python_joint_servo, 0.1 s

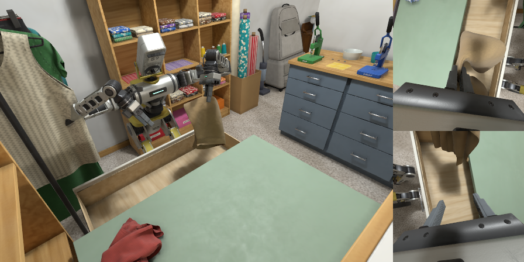R joints 113 66 -78 107 -67 85 -48, 430 -224 1001, 33 43 -84, 93 2 38, 67. L joints 110 32 -72 85 -76 86 -35, 503 69 1041, 31 -45 -84, -94 -2 -34, 8. Torso joints 223. Base. Camera 1253 -518 1523, -68 46 -57, 60 80 -7
right.servo_j([1.972, 1.148, -1.362, 1.870, -1.165, 1.487, -0.844])
right.gripper.move(0.067)
left.servo_j([1.916, 0.567, -1.257, 1.480, -1.332, 1.504, -0.607])
left.gripper.move(0.008)
torso.move(0.223)
base.move(0.000, 0.000, 0.000)

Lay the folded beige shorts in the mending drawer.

right.servo_j([1.958, 1.238, -1.313, 1.922, -1.074, 1.442, -0.877])
right.gripper.move(0.070)
left.servo_j([1.872, 0.600, -1.209, 1.468, -1.257, 1.482, -0.638])
left.gripper.move(0.005)
